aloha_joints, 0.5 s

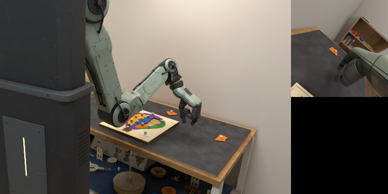R joints 19 15 103 -37 -105 63, 523 -272 83, 0 0 -100, -10 -99 0, 9, tips 20 36 149, 21 76 151, 8 53 89, -13 48 80. Torso joints 613. Base. Camera -655 -477 579, 89 32 -32, 36 -93 8
[0.330, 0.263, 1.802, -0.649, -1.837, 1.096, 0.08, 0.020, 0.036, 0.149, 0.021, 0.076, 0.151, 0.008, 0.053, 0.089, -0.013, 0.048, 0.080, 0.613, 0.000, 0.000, 0.000]

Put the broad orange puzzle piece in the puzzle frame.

[0.513, 0.530, 1.352, -0.657, -1.759, 1.298, 0.08, 0.020, 0.036, 0.149, 0.021, 0.076, 0.151, 0.008, 0.053, 0.089, -0.013, 0.048, 0.079, 0.613, 0.000, 0.000, 0.000]
